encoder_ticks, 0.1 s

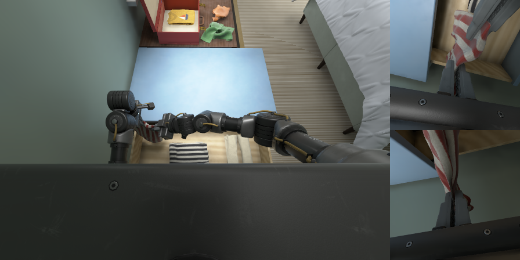R joints 41 3 -90 73 -14 -13 38, 433 199 915, 18 81 -56, -98 15 -10, 4. L joints 5 0 -1 107 2 -107 89, 451 257 937, 9 -1 -100, -100 1 -9, 5. Torso joints 946. Base. Head 0 66. Camera 110 0 1618, 41 0 -91, 0 -100 0
2520,2079,1020,2875,1891,1895,2477,4,2105,2051,2035,3266,2073,830,3056,5,946,0,0,2048,2047,2800

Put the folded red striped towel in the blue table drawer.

2528,2084,1025,2876,1882,1900,2482,4,2106,2052,2035,3266,2073,830,3057,7,946,0,0,2048,2046,2800
